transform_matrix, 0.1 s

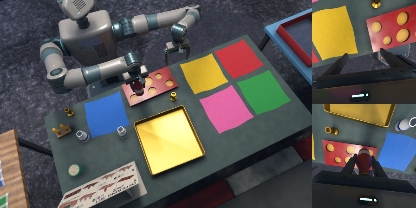R 453 198 176, 0 -1 -100, 12 -99 1, 53. L 312 484 131, 0 0 -100, 0 -100 0, 128. Base. Camera 1056 170 1274, -39 8 -92, 30 95 -4
right matrix: 0.992 0.124 -0.003 0.453 0.124 -0.992 -0.007 0.198 -0.003 0.007 -1.000 0.176; gripper: 0.053
left matrix: 1.000 0.000 -0.003 0.312 0.000 -1.000 -0.001 0.484 -0.003 0.001 -1.000 0.131; gripper: 0.128
base: 0.000 0.000 0.000

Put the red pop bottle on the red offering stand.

right matrix: 0.992 0.124 0.000 0.433 0.124 -0.992 -0.002 0.248 -0.001 0.002 -1.000 0.157; gripper: 0.047
left matrix: 1.000 0.000 -0.001 0.312 0.000 -1.000 -0.001 0.484 -0.001 0.001 -1.000 0.131
